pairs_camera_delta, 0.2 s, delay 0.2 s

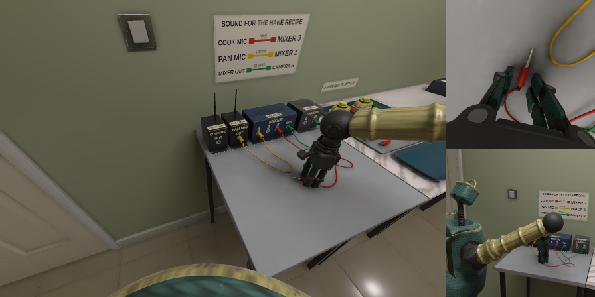R 324 111 619, 0 77 64, 18 -63 75, 35. Camera 504, 0 -76 -65

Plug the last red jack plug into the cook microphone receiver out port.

position x=+0 y=+0 z=+0 grip=-35
